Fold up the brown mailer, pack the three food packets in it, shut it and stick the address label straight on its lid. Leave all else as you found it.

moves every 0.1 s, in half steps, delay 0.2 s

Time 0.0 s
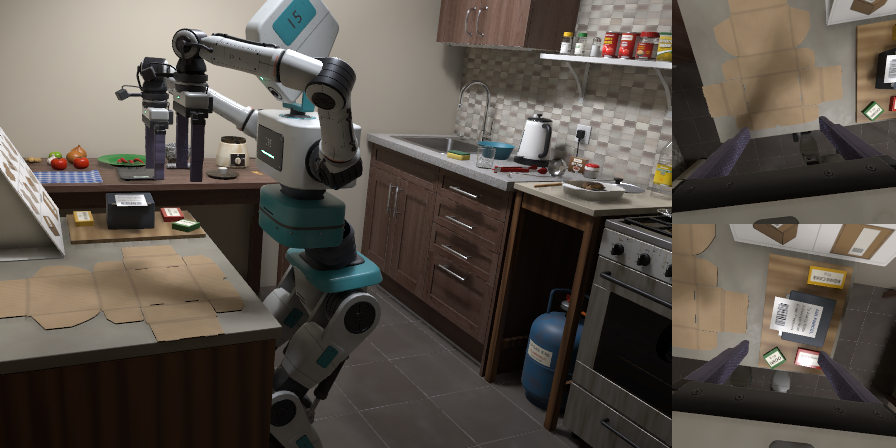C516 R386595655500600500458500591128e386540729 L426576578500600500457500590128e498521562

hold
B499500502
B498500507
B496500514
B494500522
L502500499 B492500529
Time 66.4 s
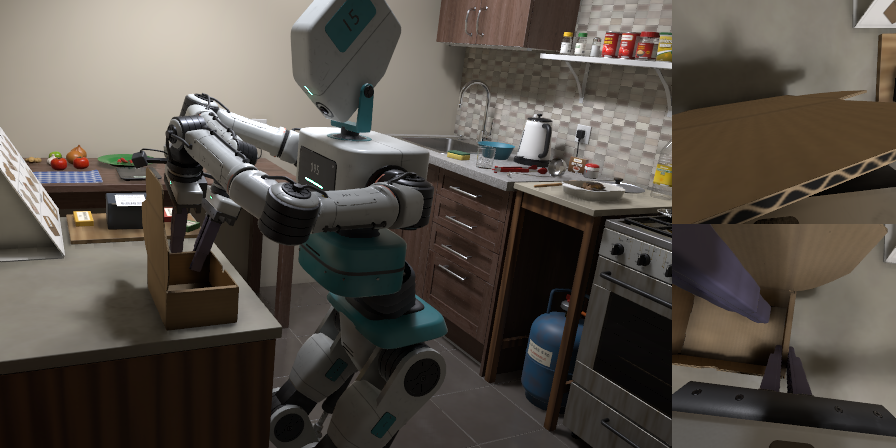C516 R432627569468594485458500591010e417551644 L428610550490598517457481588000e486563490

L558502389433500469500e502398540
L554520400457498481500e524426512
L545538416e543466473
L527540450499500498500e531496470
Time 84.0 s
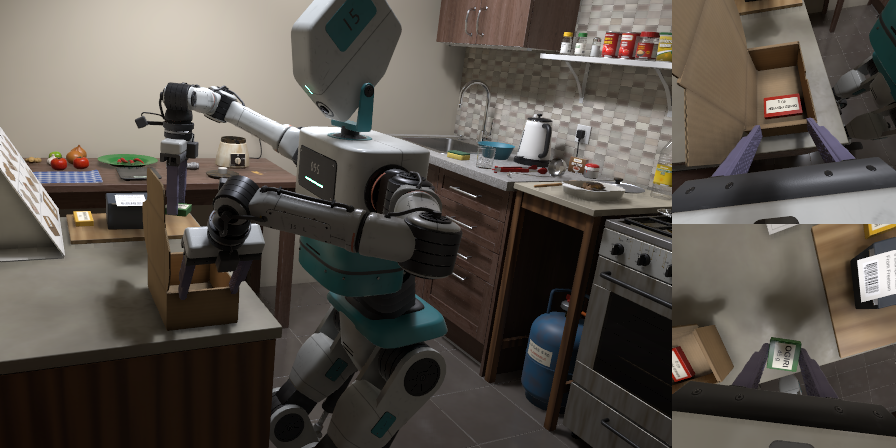C516 R413606601499600501496499600054e420547674 L449618518475581553590499544084e540570466

R550508371497472499500e493488379
R553510372497472499500e503494376
R555512371497470499500e513500374
R550520375499470498500e519512379
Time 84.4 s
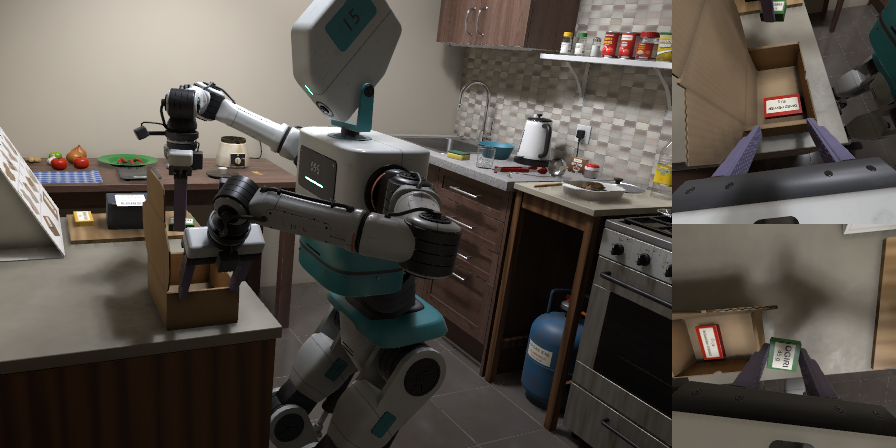C516 R424607573499600501475499597054e419544647 L449618518475581553590499544084e540570466

R537556402499478498500e515528405
R522594432497486499500e505546439
R505604465e496550469
R497594488
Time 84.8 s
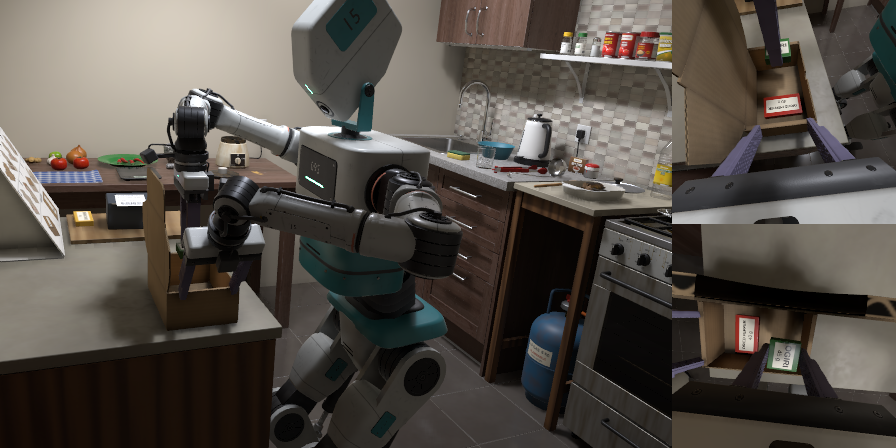C516 R433618552500600501459499591054e422549626 L449618518475581553590499544084e540570466

R495570498498498501500
R497544499
R497520499
hold
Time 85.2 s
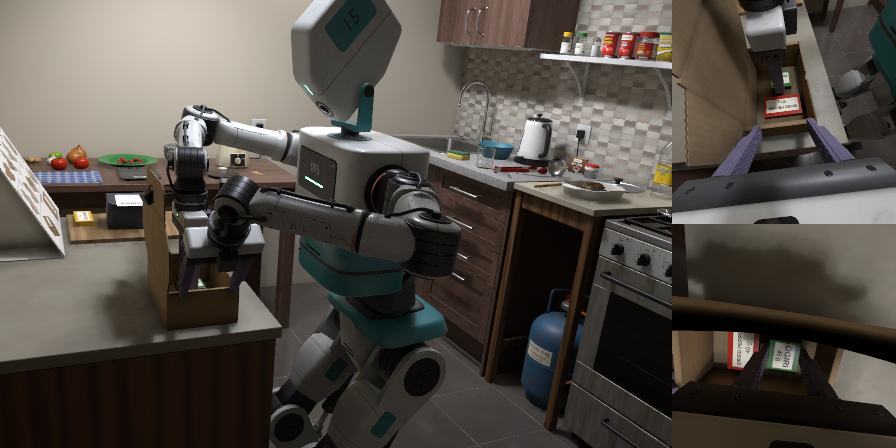C516 R433633551500600501458499591054e420557624 L449618518475581553590499544084e540570466

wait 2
R499502498500500500510
hold
R500500500
hold
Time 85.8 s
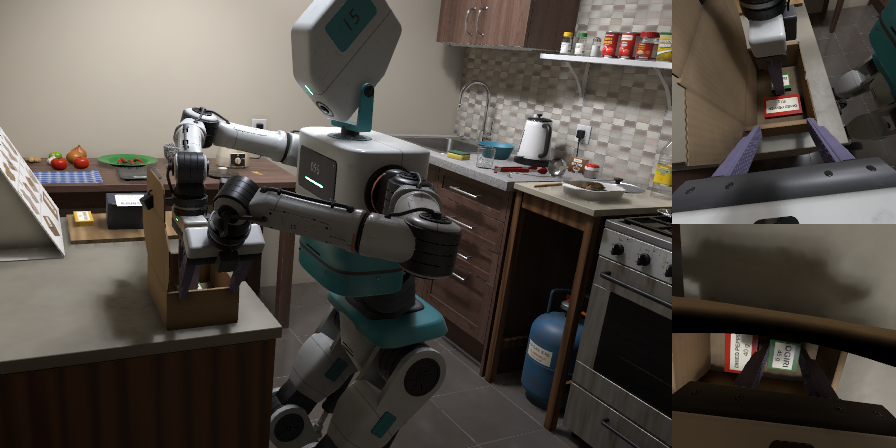C516 R433634551500600500458500591054e420558624 L449618518475581553590499544084e540570466

R500480500
R500446500
R497410508500502500500e508450514
R492388523500506500500
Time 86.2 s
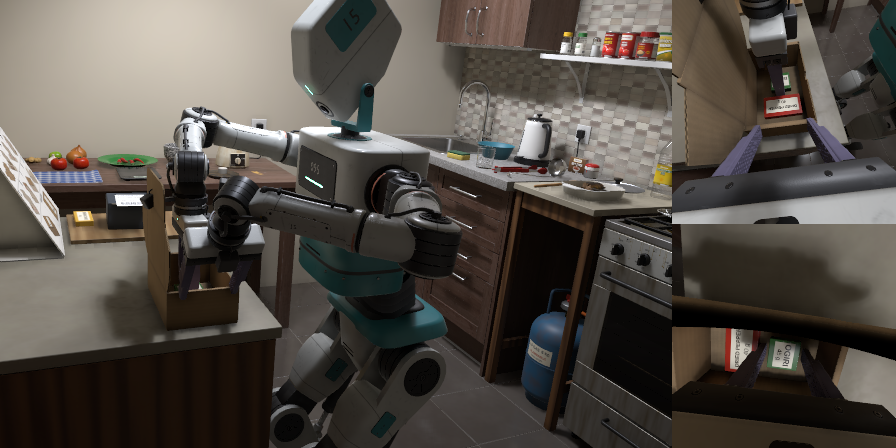C516 R433632551500600500458500591064e420557624 L449618518475581553590499544084e540570466

R478400552501516502500
R462438591502532504500
R451470616502544504500e484478617
R446484626502546504500e490486623
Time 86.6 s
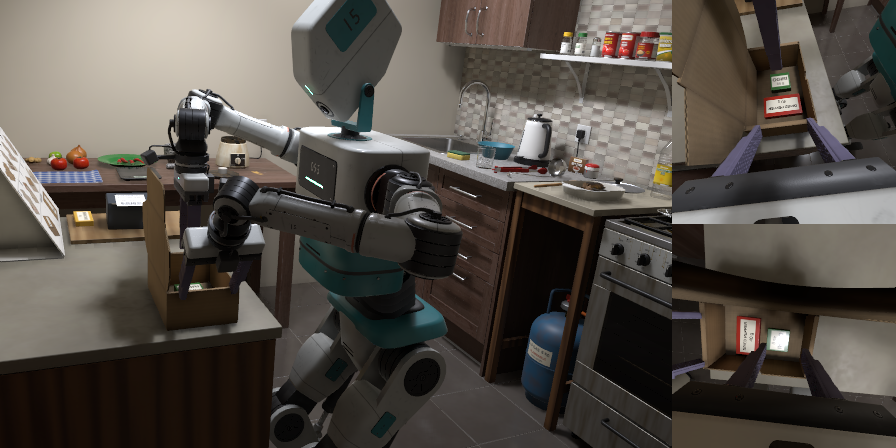C516 R431611557499600500463500593064e421546631 L449618518475581553590499544084e540570466

R444490625502544506497e499494622
R438492621502544506500e507500616
R424494614502544506500
R408496603502544506500
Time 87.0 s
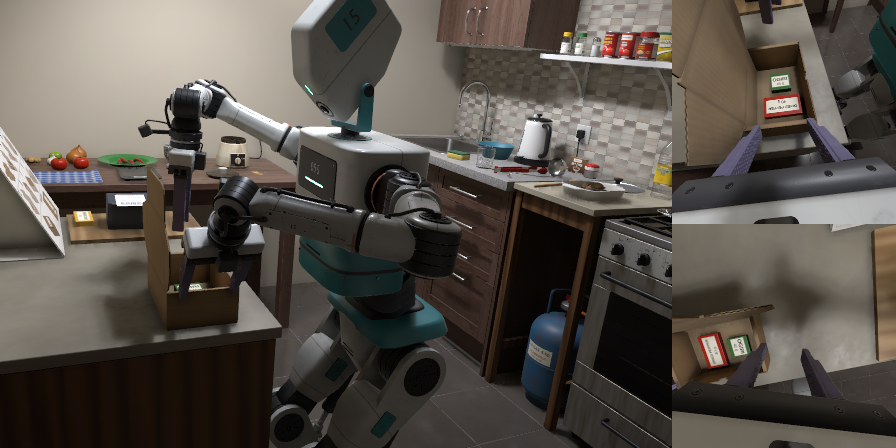C516 R418606586495600501499499600064e420543664 L449618518475581553590499544084e540570466

R399498592502544506497
R393498588502544506500
R390500585502544506500e512508538
R387500584500544506500
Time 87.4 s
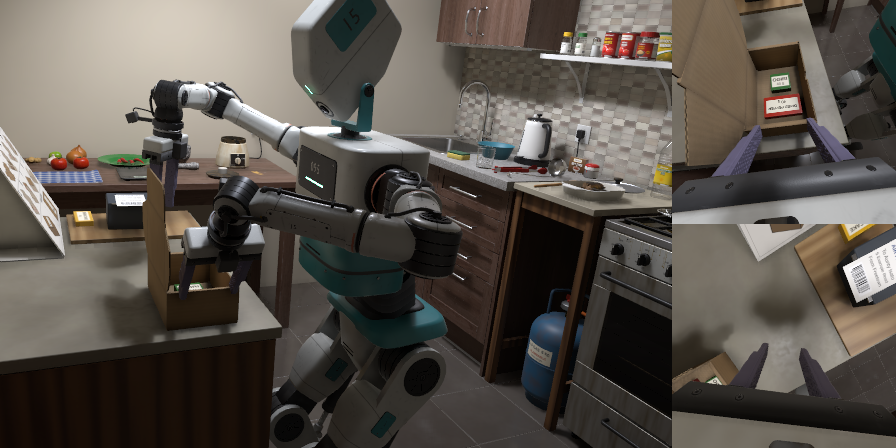C516 R402604606492600503528500596058e422546677 L449618518475581553590499544084e540570466

R389498583501544508500
R389500583503544507500
R387500584503544507497
R387500584501544508500e494500485
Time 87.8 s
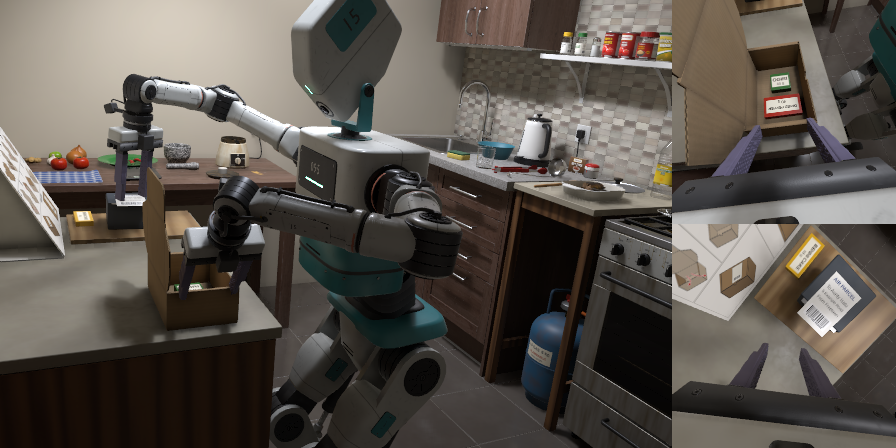C516 R375604627490599506561501579058e423549684 L449618518475581553590499544084e540570466

R391500582501542508500
R393498577501540508500
R406512565503534507500e480508446
R430540544502522506500e482516456
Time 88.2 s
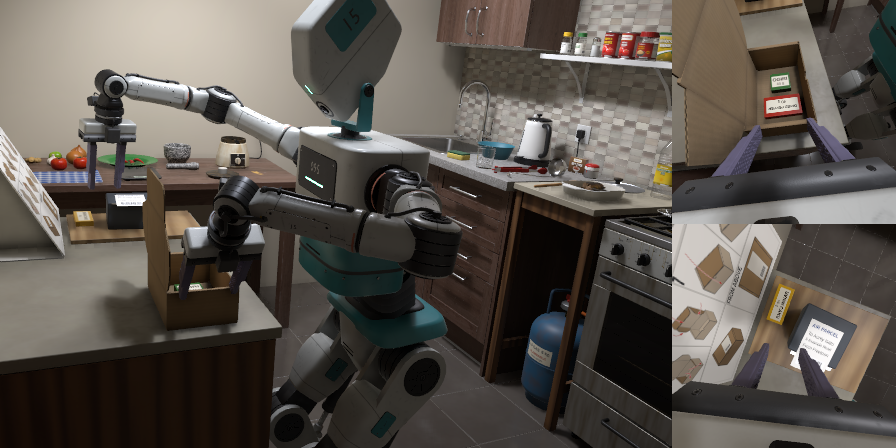C516 R355603643489599510581503558055e422550680 L449618518475581553590499544084e540570466

R454552524502510504500
R476534510
hold
hold
